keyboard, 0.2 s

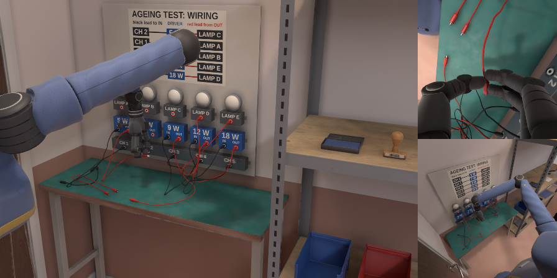R -290 675 1784, 7 100 -1, 17 0 99, 0, tips 0 -15 159, 15 4 160, -15 12 161. Base. Camera 817, 0 32 95, 100 0 0

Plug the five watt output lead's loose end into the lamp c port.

> d19 r48 s13 q19 j1 x1 thumb 0 2 -1 index 0 -1 -1 middle 0 -1 -1
